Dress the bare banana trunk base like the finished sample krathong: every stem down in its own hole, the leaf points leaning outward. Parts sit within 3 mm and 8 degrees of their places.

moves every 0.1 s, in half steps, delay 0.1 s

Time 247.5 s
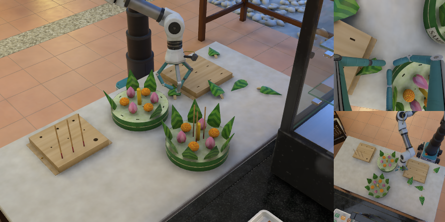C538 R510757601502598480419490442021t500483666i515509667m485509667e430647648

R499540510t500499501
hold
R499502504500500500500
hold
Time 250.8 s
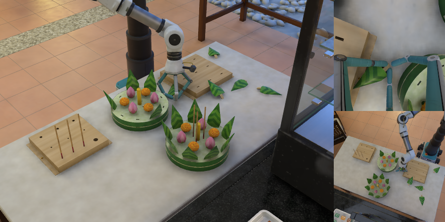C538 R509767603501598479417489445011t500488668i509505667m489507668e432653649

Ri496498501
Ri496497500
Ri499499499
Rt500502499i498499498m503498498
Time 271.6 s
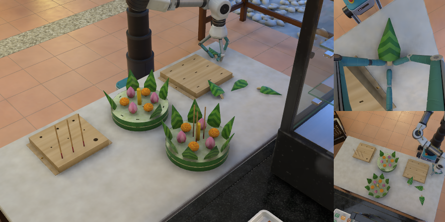C538 R560768687500600500596500472022t500482667i515509667m485508668e472674670

Ri496498500m504498500
Rt500505500i496498500m504498500
Rt500505500i496498500m504498500
Rt500499500i500499500m504497500
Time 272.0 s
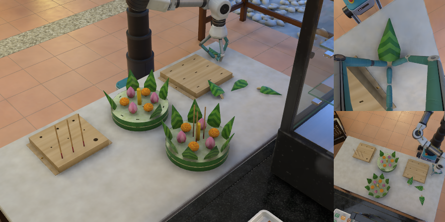C538 R560768688500600500596500472011t500488668i511507668m491506667e472674670

R501500504t500498500i501500500m504497500
Rm504497500
R501502504m504498500
Rt500502499i497498498m502499498
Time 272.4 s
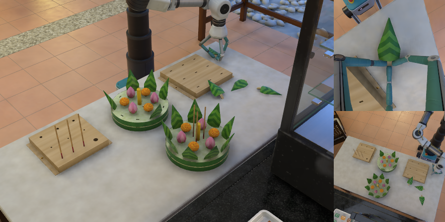C538 R560768688500600500596500472008t500487667i512507668m495502668e472674670

Rt500504498i495497497m502499497
hold
R499500502
R499500502t500502500m502499499
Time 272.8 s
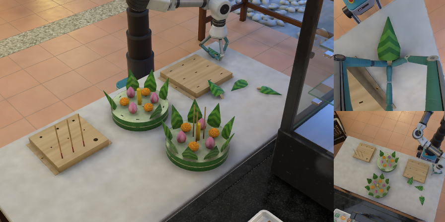C538 R560768688500600500596500472006t500489666i510507667m496502666e473674670

hold
hold
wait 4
R498474501
R493450496500498500500
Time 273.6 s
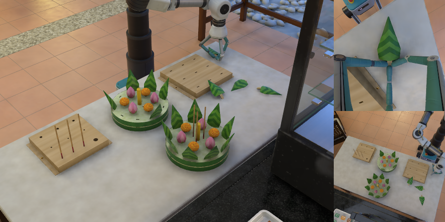C538 R560767688500600500596500472006t500488667i510507667m496502666e472674670

R475422480501492498500
R452414460502482499500
R426422440502472499500
R411440427502464499500e403456441
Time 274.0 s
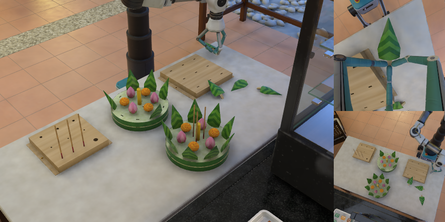C538 R553754682501600501598499481006t500488667i510507667m496502666e463668662

R403460420503460497500e393458446
R402474418503456497500e391462454
R400484417503456497500e390468464
R401494420503458497500e393474474
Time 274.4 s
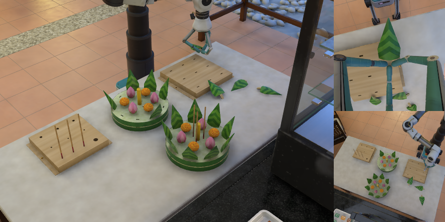C538 R536749667503600503600497506006t500488667i510507667m496502666e444661653

R418520433501468498500
R439550452501478498500
R466566475500488500500
R486560490
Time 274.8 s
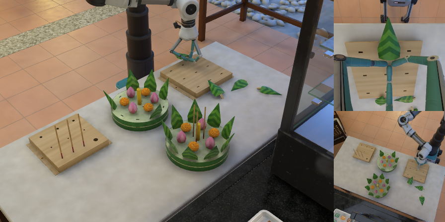C538 R524755657504600505597495522006t500488667i510507667m496502666e432661652

R498538499
hold
Rt500503498
hold
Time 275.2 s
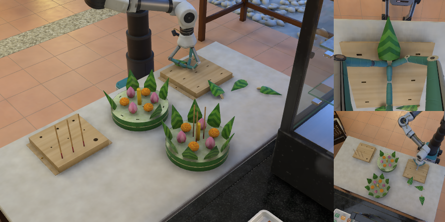C538 R524760656504600504597495522006t500488667i510507667m496502666e433663652

hold
R499498502t500501500i498499500m501499500
Rt500500501i499500500m500499500
Rt500499501i501500500m499500500
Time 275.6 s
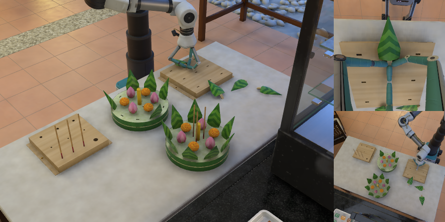C538 R524760656504600504597495522006t500489666i510507668m496502667e433663652

Rt500497500i502500499m498501499
Ri502501499m498502499
Rt500496500i503501500m497502500
Rt500494501i503502500m492505501
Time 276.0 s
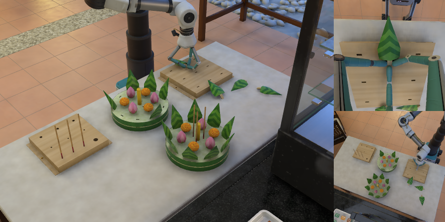C538 R524760656504600504597495522012t500486666i513508667m493504666e433663652

Rt500493501i502500500m492505501
Rt500494502
Rt500496502
Rt500497502
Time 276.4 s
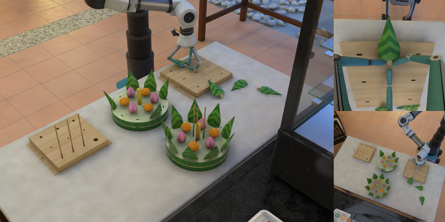C538 R524760656504600504597495522023t500480667i515509667m485509667e433663652

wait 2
R506476495t500489501i506504500m493504500
R509450492497500497500t500486501i508505500m492504500
R498422506485498489500t500491500
R476414532470498481500t500502499
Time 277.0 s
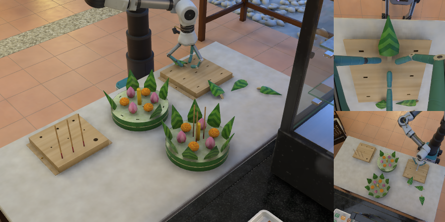C538 R525754655506600502597494523042t500469668i522513667m478513667e431661652

R452422554455498470500t500504499
R445442565445498462500t500504500
R478468544441498459500e428534518
R518494518440498457500
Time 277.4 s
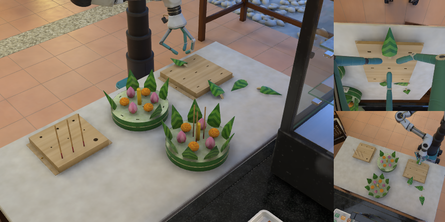C538 R519742662526593473594482528040t500473667i523513667m477513667e415662652

R536528513438498458500
R520556531439498460500
R475562561449496468500
R432558578463496476500e454570549
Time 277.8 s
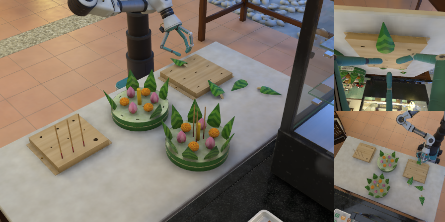C538 R523748663545570445589472537040t500473668i523513667m477513667e415678659

R405552580474498484500e439548542
R402548566481500486500e440536538
R437540535486500490500e459524525
R479530502490500493500e482510511
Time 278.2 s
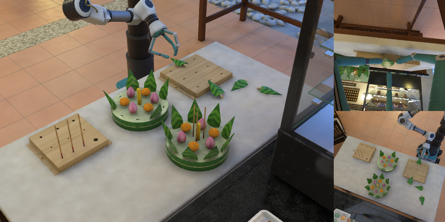C538 R508756674551558437586469541040t500473668i523513667m477513667e405685666

R504516487
hold
hold
hold
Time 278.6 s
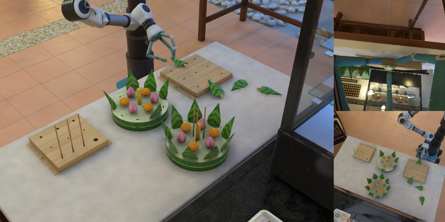C538 R508758672552556436585468542040t500473668i523513667m477513667e406686667

R511498491500498500500
R521500479500496500500
R529500467
R531502466
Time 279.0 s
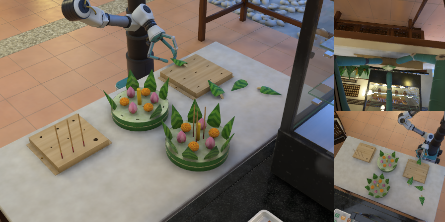C538 R511758669553556436584468543040t500473668i523513667m477513667e406685666

R530500469
R526500477
R515500486
hold
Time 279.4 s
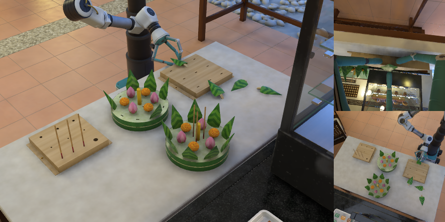C538 R516759664554556437584468543040t500473668i523514667m477513667e408684665

hold
R500498500500500500500i500499501
hold
hold
R501498502i501499500
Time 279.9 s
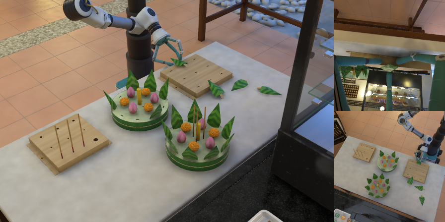C538 R516759664554556437584468543039t500473668i522513668m477513667e408684665

hold
Rt500506500i495497500m505497500
Rt500511500i490494500m510495500
Rt500512500i490494500m510494500
Rt500500499i500500499m501500499
Rt500498498i501500498m503499497
